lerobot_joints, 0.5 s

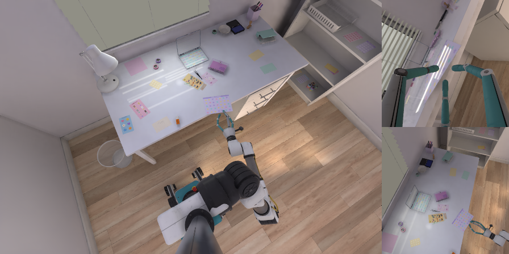R joints -36 13 32 121 -162 12 11, 440 -476 2, 91 -35 -24, -23 8 -97, 36, tips 0 -24 199, 21 12 199, -21 12 199. Torso joints 273. Base. Head -29 69. Camera 111 -34 1031, 32 -17 -93, -48 -88 0
{"j1.pos": -35.7, "j2.pos": 13.4, "j3.pos": 31.6, "j4.pos": 121.2, "j5.pos": -161.7, "j6.pos": 12.3, "j7.pos": 11.4, "grip.pos": 21, "thumb_x.pos": 0.0, "thumb_y.pos": -24.3, "thumb_z.pos": 199.3, "index_x.pos": 21.1, "index_y.pos": 12.1, "index_z.pos": 199.4, "middle_x.pos": -21.3, "middle_y.pos": 12.1, "middle_z.pos": 199.4, "t1.pos": 272.8, "forward.pos": 0.0, "left.pos": 0.0, "turn_left.pos": 0.0, "pan.pos": -28.7, "tilt.pos": 68.8}

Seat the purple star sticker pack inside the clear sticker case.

{"j1.pos": -30.7, "j2.pos": 13.5, "j3.pos": 31.6, "j4.pos": 117.5, "j5.pos": -155.6, "j6.pos": 13.6, "j7.pos": 3.5, "grip.pos": 20, "thumb_x.pos": 0.0, "thumb_y.pos": -24.5, "thumb_z.pos": 199.7, "index_x.pos": 20.8, "index_y.pos": 12.0, "index_z.pos": 199.8, "middle_x.pos": -21.1, "middle_y.pos": 12.2, "middle_z.pos": 199.7, "t1.pos": 272.3, "forward.pos": 0.1, "left.pos": 0.0, "turn_left.pos": 0.0, "pan.pos": -28.6, "tilt.pos": 68.7}
